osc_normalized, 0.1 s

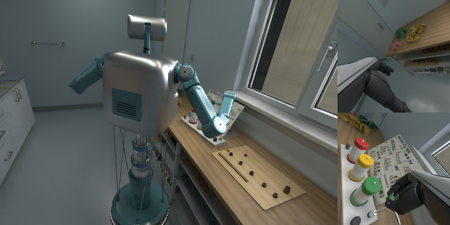R 319 -455 212, 4 -1 -100, 100 1 4, 9, tips 16 36 123, 24 59 125, 6 59 125. L 329 482 281, 0 0 -100, -100 0 0, 96, tips 15 12 123, 21 -106 124, 4 -106 125. Base. Camera -847 -486 741, 85 31 -43, 38 -92 8

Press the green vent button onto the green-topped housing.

[0.057, 0.086, -0.018, 0.003, -0.011, 0.104, 1.00, 0.000, 0.000, 0.000, 0.000, 0.000, 0.000, 0.000, 0.000, 0.000, 0.000, 0.000, 0.000, 0.000, 0.000, 0.000, -1.00, 0.000, 0.000, 0.000, 0.000, 0.000, 0.000, 0.000, 0.000, 0.000, 0.000, 0.000, 0.000]
